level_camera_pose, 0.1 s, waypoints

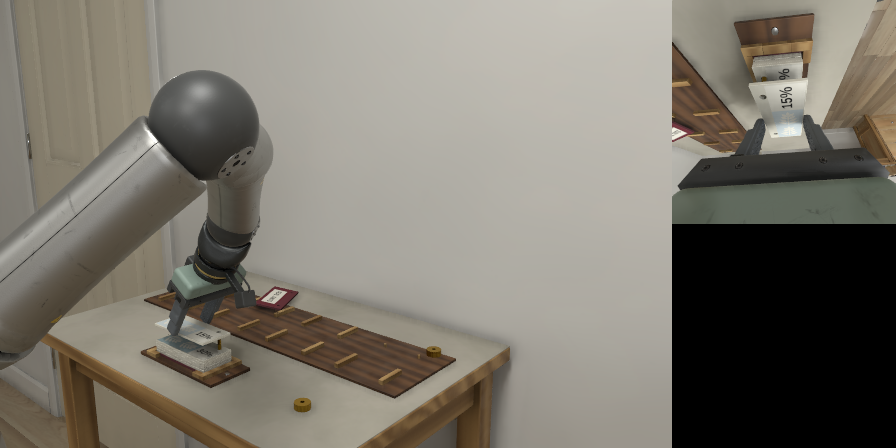R -243 394 1009, -41 84 36, -66 0 -75, 55. Base. Camera 466, 0 22 97, 100 1 0
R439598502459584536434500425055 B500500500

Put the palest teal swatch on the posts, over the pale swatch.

R439599503459584536434500425045
